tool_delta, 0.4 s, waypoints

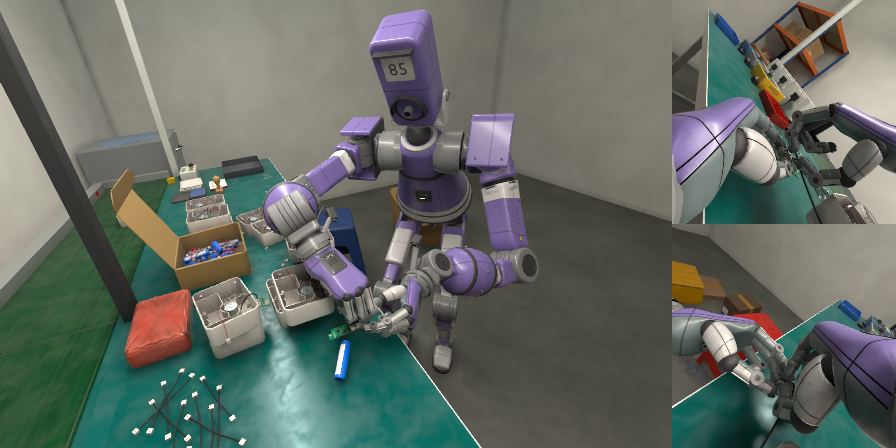R 1 416 447, 13 99 -5, 64 -12 -76, 0, tips 17 37 106, 18 59 108, 6 43 74, -10 40 66. L 10 421 456, -97 2 -23, -23 2 97, 8, tips 14 -43 123, 15 -77 126, 4 -55 124, -10 -40 66. Camera 479, -4 45 89, 100 9 0

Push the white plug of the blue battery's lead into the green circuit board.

R500500501500500500501t501500500i499500500m500500500r500500500 L500500500500500500492t499496498i500505500m500500500r500500499
